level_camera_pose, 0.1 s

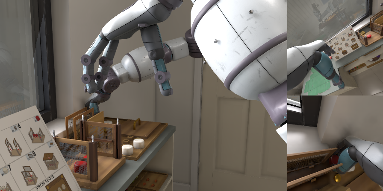R -234 506 1573, -2 100 -9, -51 7 86, 37, tips 21 28 153, 34 86 154, 9 86 154. L -26 133 665, 0 100 -1, 94 0 -33, 119, tips 21 14 152, 30 -130 154, 6 -130 154. Base. Camera 543, 0 23 97, 100 0 0
R442626643498600491449507586037t500500500i500500500m500500500 L493533416500600499594500467119t500500500i500500500m500500500 B500500500

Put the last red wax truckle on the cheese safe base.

R442624643497600491449507586022t500504499i500498500m500498500 L494533416
